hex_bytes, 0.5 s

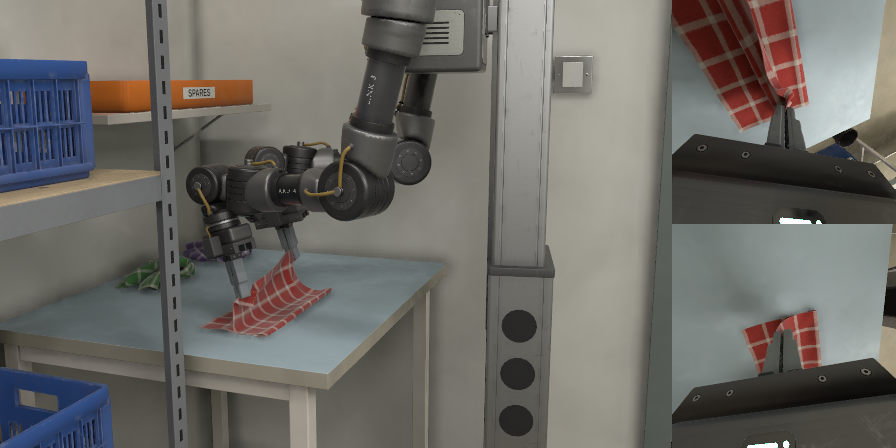R -98 370 1659, 26 96 7, 92 -23 -32, 2. L -179 385 1404, 26 96 -14, 60 -27 -76, 2. Base. Camera 1236, 0 18 98, 100 1 0

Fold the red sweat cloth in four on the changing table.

7BD6199E86E787B7F2F937426A394072D85B7DEF8E800800800
